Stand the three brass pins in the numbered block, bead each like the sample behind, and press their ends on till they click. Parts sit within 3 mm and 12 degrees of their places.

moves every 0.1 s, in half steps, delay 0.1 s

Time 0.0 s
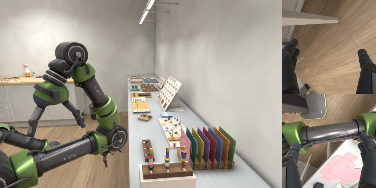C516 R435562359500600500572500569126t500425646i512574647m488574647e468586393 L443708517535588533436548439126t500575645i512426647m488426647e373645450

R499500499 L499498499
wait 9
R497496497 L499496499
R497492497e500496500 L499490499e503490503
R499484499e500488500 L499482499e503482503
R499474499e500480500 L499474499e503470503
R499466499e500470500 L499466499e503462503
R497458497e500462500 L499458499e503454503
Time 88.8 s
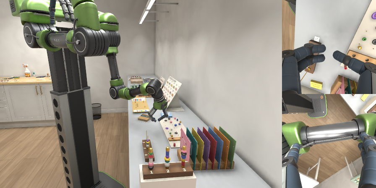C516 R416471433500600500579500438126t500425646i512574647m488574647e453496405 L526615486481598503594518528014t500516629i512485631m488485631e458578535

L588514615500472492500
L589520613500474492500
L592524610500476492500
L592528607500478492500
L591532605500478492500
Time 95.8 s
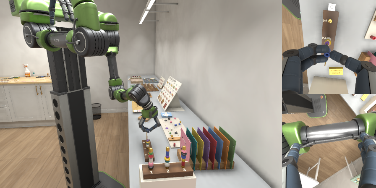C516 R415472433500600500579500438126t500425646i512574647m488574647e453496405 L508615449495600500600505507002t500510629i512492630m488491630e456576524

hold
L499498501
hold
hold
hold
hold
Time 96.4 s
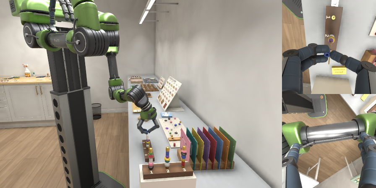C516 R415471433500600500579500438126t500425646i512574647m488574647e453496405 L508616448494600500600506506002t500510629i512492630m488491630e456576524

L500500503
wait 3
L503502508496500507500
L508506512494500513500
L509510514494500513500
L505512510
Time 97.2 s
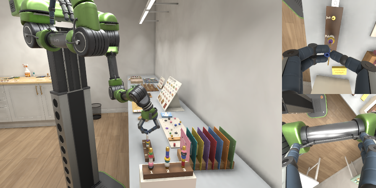C516 R415472433500600500579500438126t500425646i512574647m488574647e453496405 L508617449490599498599510506002t500510629i512492630m488491630e457576525

L500514506
L499514501
L499516501
L499518501
L499524501
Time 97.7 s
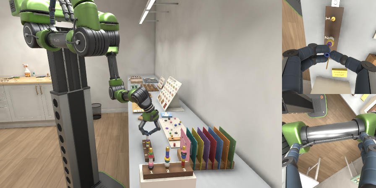C516 R415471433500600500579500438126t500425646i512574647m488574647e453496405 L509620450488599497599512506002t500510629i512492630m488491630e457577526

L499530501
L499526501
L499518501
Lt500502500i500498500m500498500
L499504501t500507500i500493500m500493500
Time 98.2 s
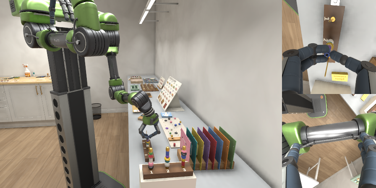C516 R415471433500600500579500438126t500425646i512574647m488574647e453496405 L509625450488599497599512506002t500510629i512491630m488491631e457577526

L499500501t500510501i500489500m500490500
Li500490500m500490500
Li500492500m500492500
Lt500502500i500497500m500497500
hold
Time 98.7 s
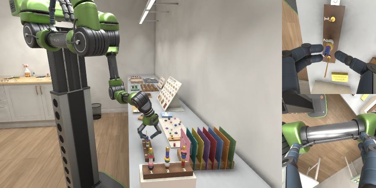C516 R415471433500600500579500438126t500425646i512574647m488574647e453496405 L509625450488599497599512506024t500520630i512480630m488480631e457577527

Lm500501500
Li500501500
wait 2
L499474501
L502450507
L514444535
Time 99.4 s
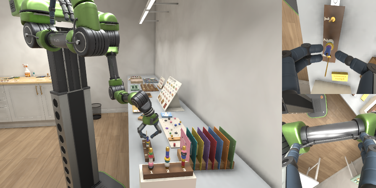C516 R415471433500600500579500438126t500425646i512574647m488574647e453496405 L509624450488599497599512506023t500520630i512481630m488480630e457577526

L529456569501500496500
L542478603503502494500
L548494619501502493500
L553506626501500493500
L554510628502498491500
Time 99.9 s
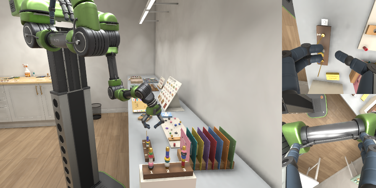C516 R415471433500600500579500438126t500425646i512574647m488574647e453496405 L516617467491600497599509505023t500520630i512481630m488480630e454578534

L554514628502496491500
L553516626502496491500
L551518625502496491500
L551520625502494491500
L551522625502494491500
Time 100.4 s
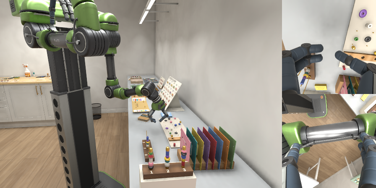C516 R416471433500600500579500438126t500425646i512574647m488574647e453496405 L529621496497600498600503508023t500520630i512481630m488480630e445580547

L553524626504492490500
L553526623504494490500
L553528623504494490500
L551530622502494491500
L551532622502494491500
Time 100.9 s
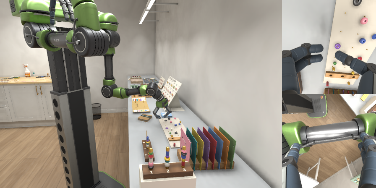C516 R416471433500600500579500438126t500425646i512574647m488574647e453496405 L539626520502600500599498512023t500520630i512481630m488480630e440580549

L551532622502496491500
L550534615502496491500
L537538590502498491500
L524538560
L510528531
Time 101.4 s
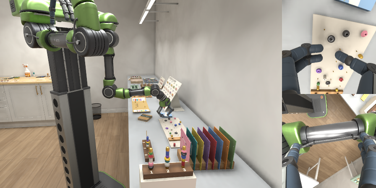C516 R416471433500600500579500438126t500425646i512574647m488574647e453496405 L549635544508600501599492515023t500520630i512481630m488480630e441580547

hold
hold
hold
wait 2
L499512499
L500524497
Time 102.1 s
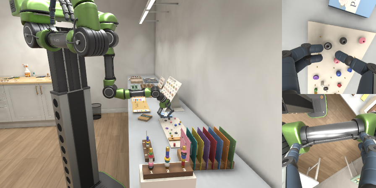C516 R416471433500600500579500438126t500425646i512574647m488574647e453496405 L550636546508600501599492515023t500520630i512481630m488480630e441580547

L499534499
L500534500
L499528501
L499518501
hold
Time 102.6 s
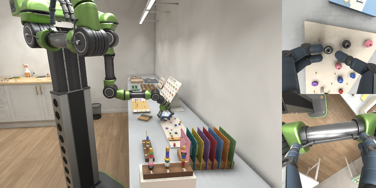C516 R416471433500600500579500438126t500425646i512574647m488574647e453496405 L550643545508600501599492515023t500520630i512481630m488480630e442580547

hold
L497500500
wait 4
L500496500t500496500i500504500m500504500
Lt500495500i500505500m500505500
Lt500495500m500505500
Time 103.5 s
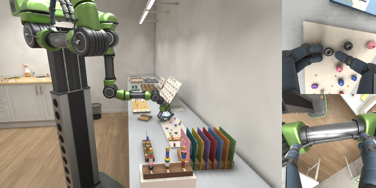C516 R416471433500600500579500438126t500425646i512574647m488574647e453496405 L550644545508600501599492515022t500520630i512481630m488481630e442580547

Lt500495500i500505500m500505500
Lt500495500i500505500m500505500
Lt500495500i500505500m500505500
Lt500495500i500505500m500505500
Lt500499499i500501499m500501499
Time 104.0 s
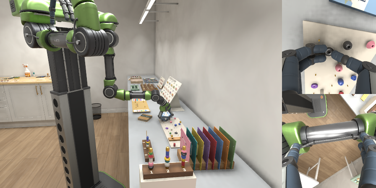C516 R416471433500600500579500438126t500425646i512574647m488574647e453496405 L550644545508600501599492515008t500513630i512488631m488488631e442580547

Lt500498497m500502498
Lt500498497
L499500501
Lt500498499
hold
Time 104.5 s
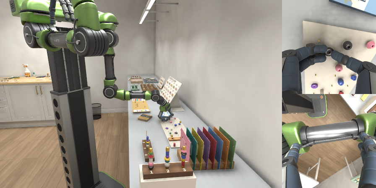C516 R416471433500600500579500438126t500425646i512574647m488574647e453496405 L550644545508600501599492515008t500513629i512488630m488488630e442580547

hold
L497478500
L494458495
L481444467
L467442432
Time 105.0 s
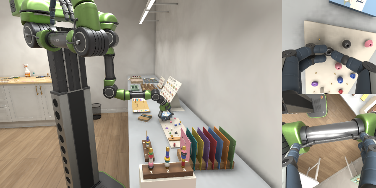C516 R416471433500600500579500438126t500425646i512574647m488574647e453496405 L550641545508600501599491515008t500513629i512488630m488488630e442580547

L456444403
L451446388
L452448381500502500500
L452450378500504500500
L453452376
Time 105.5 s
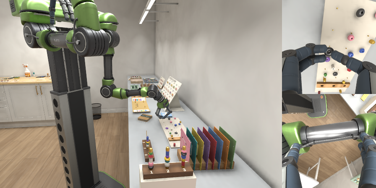C516 R415471433500600500579500438126t500425646i512574647m488574647e453496405 L541628524509600502599491514008t500513629i512488630m488488630e438579550

L453454376499504501500
L453456376499504501500
L449460375499506501500
L444464377
L437470378499504501500
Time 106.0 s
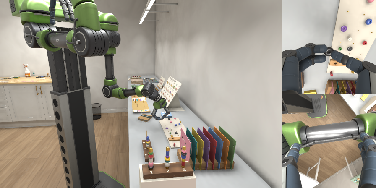C516 R416471433500600500579500438126t500425646i512574647m488574647e453496405 L532619497509600502599491511008t500513629i512488630m488488630e444580548

L429476382499504501500
L424482385
L414490392499504501500
L410496402499504501500
L423506424
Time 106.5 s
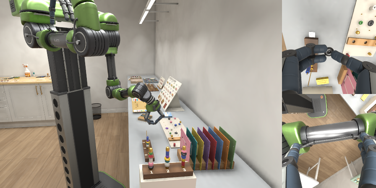C516 R416471433500600500579500438126t500425646i512574647m488574647e453496405 L519615474509600501599491509008t500513629i512488630m488488630e449580542

L441512449500504500500
L466510472
hold
hold
L499500504499500501500
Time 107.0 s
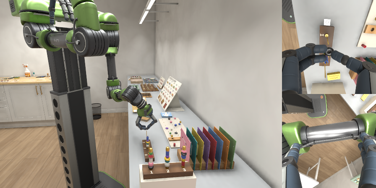C516 R415471433500600500579500438126t500425646i512574647m488574647e453496405 L507617462509600501599491507008t500513629i512488630m488488630e450579538

hold
hold
L499502510503500497500
L498504517504500496500
L497508516504500496500
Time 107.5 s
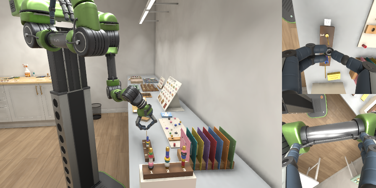C516 R415471433500600500579500438126t500425646i512574647m488574647e453496405 L507617463509600501599491507008t500513629i512488630m488488630e449579539

L498510511503500497500
L499514504
L499516501
L499516501
L499518501
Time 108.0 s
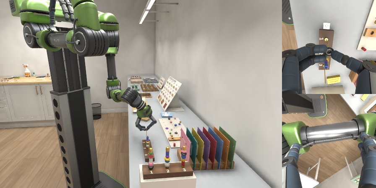C516 R415471433500600500579500438126t500425646i512574647m488574647e453496405 L507620465511599503599489506008t500513629i512488630m488488630e449579540

L499530501
L499546501
L499558501
L499564501
L499562501
